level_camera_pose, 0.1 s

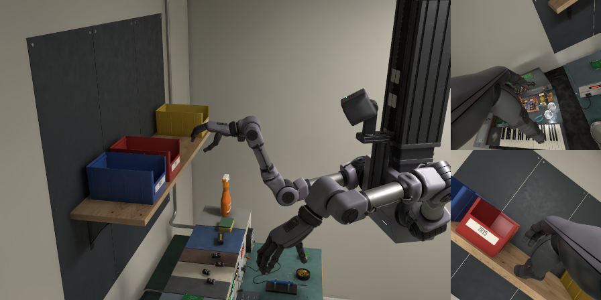R -103 613 1736, -67 74 2, -74 -67 2, 51, tips 15 14 124, 23 80 125, 5 79 125, -14 79 122, -35 80 109. L 153 689 1018, 0 100 0, 98 0 17, 96, tips 15 12 123, 26 -105 124, 5 -106 125, -16 -106 122, -40 -102 103. Base. Camera 705, 0 35 94, 100 0 0
R474653684433574502426433502051t500500500i500500500m500500500r500500500l500500500 L538672504500600500598500517096t500500500i500500500m500500500r500500500l500500500 B500500500

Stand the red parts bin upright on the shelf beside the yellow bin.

R471653671432573502427432502051m500499500
